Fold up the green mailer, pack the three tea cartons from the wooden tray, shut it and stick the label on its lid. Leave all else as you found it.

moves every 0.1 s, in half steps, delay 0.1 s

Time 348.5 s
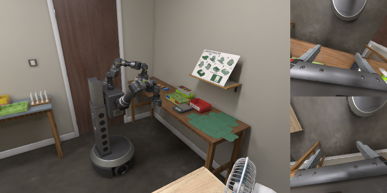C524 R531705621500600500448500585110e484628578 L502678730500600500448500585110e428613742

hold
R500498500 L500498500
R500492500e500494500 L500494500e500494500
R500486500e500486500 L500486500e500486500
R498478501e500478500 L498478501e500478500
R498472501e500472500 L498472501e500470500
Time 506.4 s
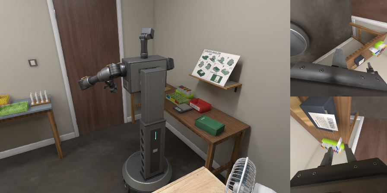C524 R495694801506568573424550459036e553628737 L422694703522585548510449585000e362637627

R524548511
hold
R499502498
R499500498
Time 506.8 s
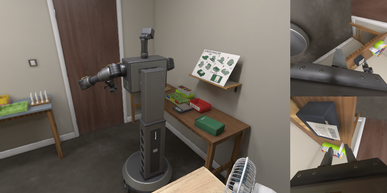C524 R499702803505568573424550459036e556630736 L422693703522585548510449585000e362637627

hold
R505508502
R513524505e502502499
R520536507e504506498
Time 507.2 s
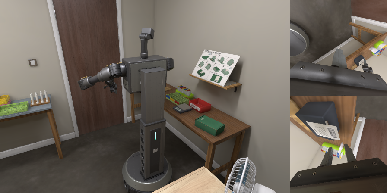C524 R500703803505568573424550459036e556630736 L422694703522585548510449585000e362637627

R520536507
R518532506
R516528506
R516520506
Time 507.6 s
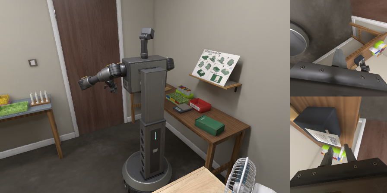C524 R504710805505568573424550459036e557632736 L422694703522585548510449585000e362637627

R519508509
R520496511
R515486509
R509480505
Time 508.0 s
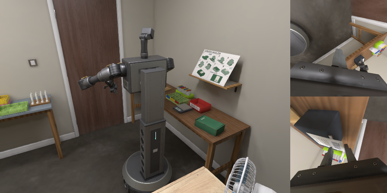C524 R507711807505568573424550459036e559632736 L422694703522585548510449585000e362637627

R508478503
R507484501
R503492501
hold
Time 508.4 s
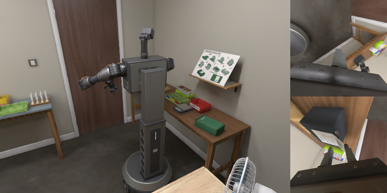C524 R509708807505568573424550458036e561630736 L422694703522585548510449585000e362637627

hold
hold
R500500500500500500464
hold
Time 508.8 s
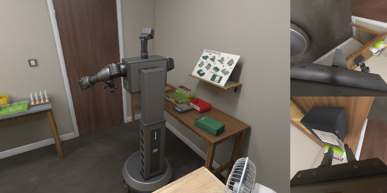C524 R509708807505568573424550459036e561630736 L422694703522585548510449585000e362637627

hold
hold
hold
hold
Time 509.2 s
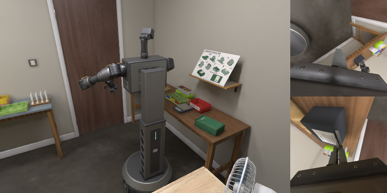C524 R509707808505568573424550459000e561630736 L422693703522585548510449585000e362637627

R503488501
R505464502
R514444507e522468510
R520438511e524462511
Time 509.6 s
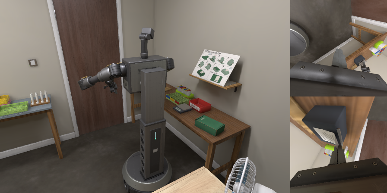C524 R509703808505568573424550459000e564627737 L422694703522585548510449585000e362637627

R523438512
R523440512
R509438505
R489434494
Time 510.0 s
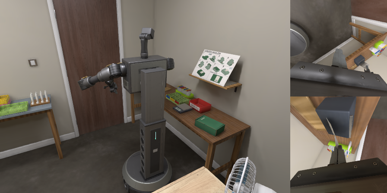C524 R514691810505568573424550459000e569621739 L422694703522585548510449585000e362637627

R465438474502494499500
R450448449507484497500e495484504
R443466422513466495500e518486501
R442484399519450494500
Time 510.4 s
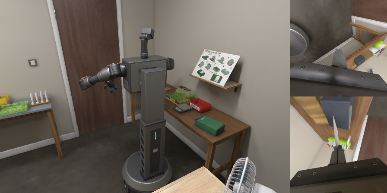C524 R506680803500566575428552454000e569617740 L422694703522585548510449585000e362637627

R448500387521442493500
R452506388521442493500
R453506394519444494500e535464500
R457506403517450495500e511454506
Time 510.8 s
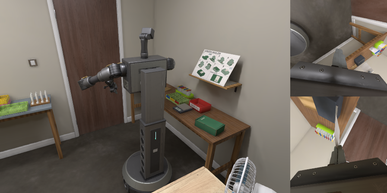C524 R496679782473556579451563439000e578614739 L423693703522585548510449585000e362637627

R462504410516454496500e500474504
R463504412516454496500e502508499
R462504405517452495500e505538491
R461504397520448496500e510568483
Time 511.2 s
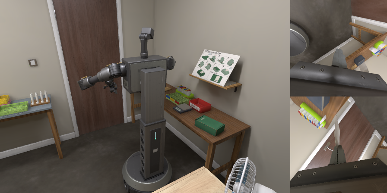C524 R487680763450549572475571434000e579614739 L422694703522585548510449585000e362637627

R455502389522442495500e522590471
R450504376526436495500e528594464
R447504366528432495500
R448506361526432495500
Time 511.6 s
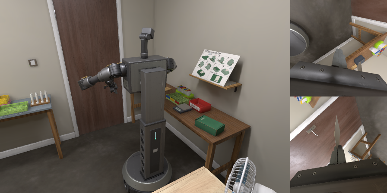C524 R478681740427543553504581441000e582629734 L422694703522585548510449585000e363637627

R455506382522444495500e497532488
R475506435512468497500
hold
hold
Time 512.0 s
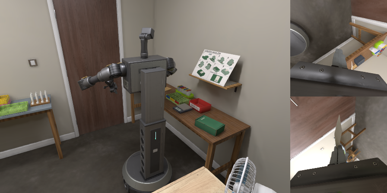C524 R470682721414540533523587455000e581634732 L422694703522585548510449585000e363637627

hold
hold
hold
B498500499
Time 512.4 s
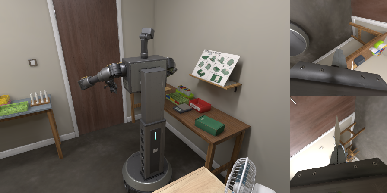C524 R471682721414540533523587455000e581633732 L422694703522585548510449585000e363637627

B490500494
B478500487
B466501479
R507494491 B456501473
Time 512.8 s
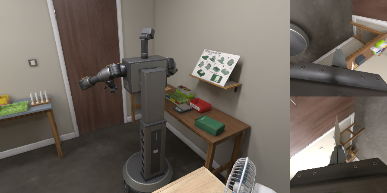C524 R475682717415540535522586454000e589633722 L427694700523585547512449585000e367637624

R508494492 L506494493 B448502470
B441502467
L500500500 B437502465
B436502464
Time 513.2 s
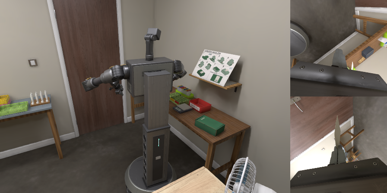C524 R496682697419540543517586453000e610633690 L446694685527585545520449584000e379637615

B437502464
B441502467
B447502471
B454501474
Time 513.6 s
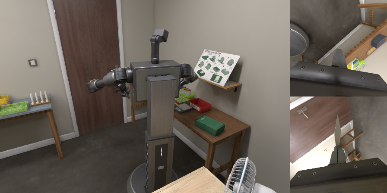C524 R517681672424539551512587452000e629633654 L465693665532585542529449581000e391637604

B464501481
R497502503 B475501487
L497502503 B487501493
B497500497
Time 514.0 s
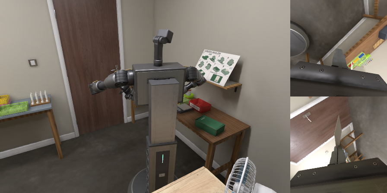C524 R526681658427539556509587451000e635633638 L474693654534585541534449579000e395637598

B500500492
B499500483
B498501473
L505496496 B497501464
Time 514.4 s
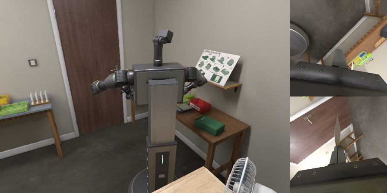C524 R529682659429540558508586450000e640633632 L478694657536585539536449578000e398637604

L506498498 B496501457
B495501450
B495501443
B495501437
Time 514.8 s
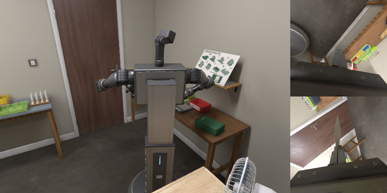C524 R547682655438540567501586450000e653633612 L496694660541585534547449572000e411637621

R503498497 L502498499 B494501432
B493501428
B493501424
B493501422
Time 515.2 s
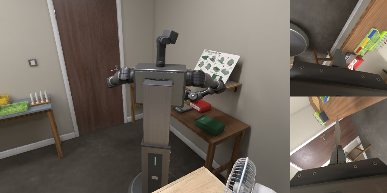C524 R572682645453540579490586451000e667633580 L523694661547585524561449560000e432637642

R500500500 L500500500 B493501420
B493501419
B493501419
B493501421
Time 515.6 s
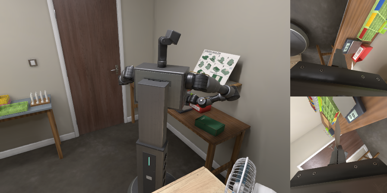C524 R598682628474540588478586455000e674633541 L554694656552585512574449544000e462637659

B494501423
B494501428
B494501431
B495501436
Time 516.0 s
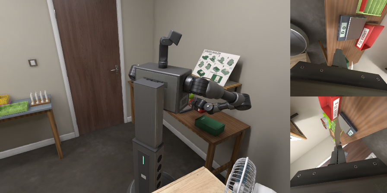C524 R617682606495540592468586461000e671633505 L581694643553585500582449525000e491637668

R498500501 B495501441
L498500501 B496501448
B497501456
B497501463
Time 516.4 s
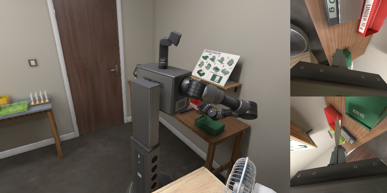C524 R628682587511539591462587467000e665633481 L599693630552585491585449511000e513637670

R499500503 B497501470
B499501480
L498498501 B500501488
R500500504 L497500503
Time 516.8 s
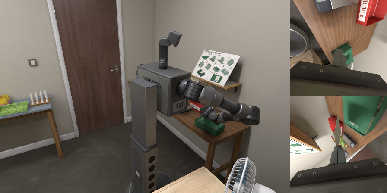C524 R632682578518539590460587470000e661633471 L606693623551585487586449504000e522637670

hold
hold
hold
hold
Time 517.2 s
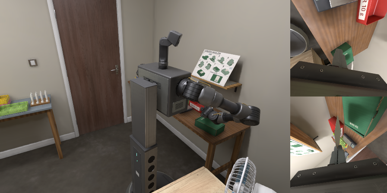C524 R632682579519540590460587470000e661633471 L606694624551585486586449504000e522637670

R531518491 B500500500
R562536482
R579546477500498500500
R575542477
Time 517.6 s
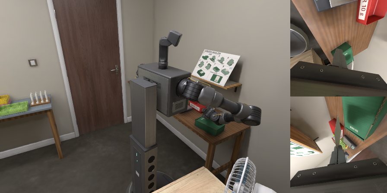C524 R640686577519539590460587470000e661631466 L606694624551585486586449504000e522637670

R548528484
R519512494
hold
hold
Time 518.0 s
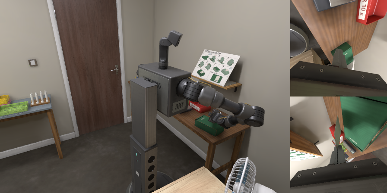C524 R648691574518539590460587470000e661630464 L607694623551585486586449504000e522637670

hold
R503514497e501502506
R507530495
R504540494
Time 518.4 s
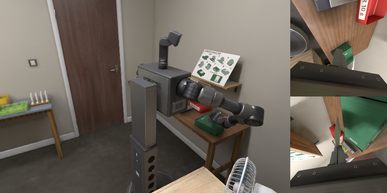C524 R648693574518539590460587470000e661631465 L607694623551585486586449504000e522637670

R498540494
R490538491
R484536487
R486536487
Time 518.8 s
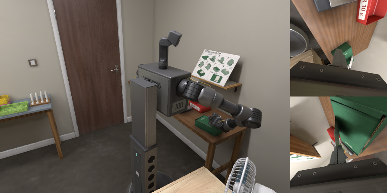C524 R648701572518540590460587470000e659636465 L607694624551585486586449504000e522637670

R486536488e479536487
R490538491
R492538492
R495526498
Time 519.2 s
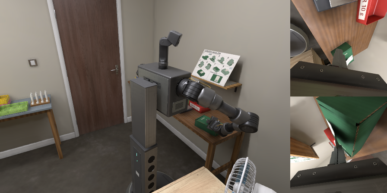C524 R645708570518539590460587470000e655643464 L607693624551585486586449504000e522637670

hold
hold
hold
L535504470498506501500
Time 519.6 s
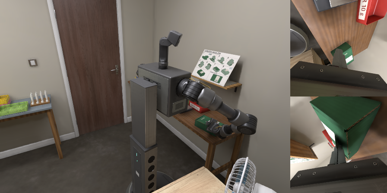C524 R645711570518539590460587470000e655644464 L607694624551585486586449504000e522637670

L573510441497510503500
L595512423497514503500
L596512424500514504500
L594510425497514503500
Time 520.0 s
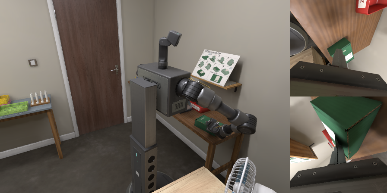C524 R645711570518540590460587470000e655644464 L620696612548586481587451498000e541640661

L590510425497512503500
L590510425497512503500
L592512424497514503500
L592512426497514503500
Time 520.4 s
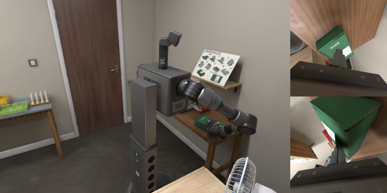C524 R645710570518540590460587470000e655644464 L639698597544586475588453491000e561639647

L591512427498512501500
L581518435498512501500
L568528445498510501500
L543546469
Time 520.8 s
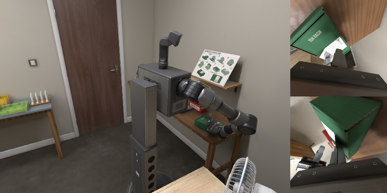C524 R645711570518539590460587470000e655644464 L656701583539587470588455484000e576636630

L517560489500502500500
L501554502
L497538503
L500520504
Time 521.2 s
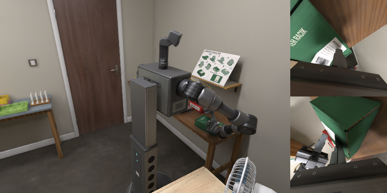C524 R645711570518540590460587470000e655644464 L660711580538587469588455482000e577639624

hold
hold
hold
R499500498500498500514
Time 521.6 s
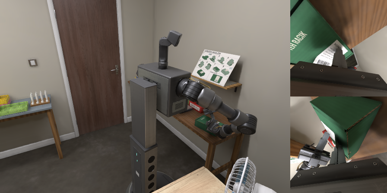C524 R645711570518540590460587470000e655644464 L660712580539587469587454482000e577639624

hold
hold
hold
R497502497
